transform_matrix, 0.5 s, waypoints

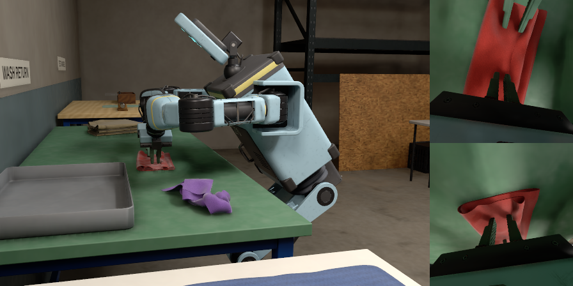R 449 -81 18, -1 42 -91, -100 1 1, 23. L 451 38 17, 0 -43 -90, -100 0 1, 11. Base. Camera 581 1567 339, -22 -96 -17, -97 22 1
right matrix: -0.011 -1.000 -0.008 0.449 -0.906 0.007 0.422 -0.081 -0.422 0.012 -0.906 0.018; gripper: 0.023
left matrix: 0.004 -1.000 -0.005 0.451 -0.904 -0.001 -0.428 0.038 0.428 0.006 -0.904 0.017; gripper: 0.011
base: 0.000 0.000 0.000

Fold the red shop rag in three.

right matrix: -0.011 -1.000 -0.011 0.444 -0.908 0.006 0.420 -0.081 -0.419 0.015 -0.908 0.015; gripper: 0.033
left matrix: -0.002 -1.000 -0.011 0.445 -0.906 0.006 -0.424 0.038 0.424 0.009 -0.906 0.015; gripper: 0.020
